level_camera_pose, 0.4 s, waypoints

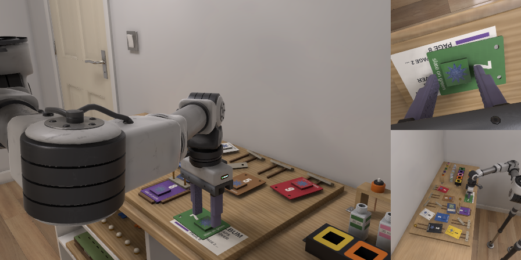R 14 402 644, 0 100 0, -61 0 79, 50. Base. Camera 448, -1 32 95, 100 2 0
R503600411500600500439500579050 B500500500

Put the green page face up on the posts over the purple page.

R504603411500600500439500580010
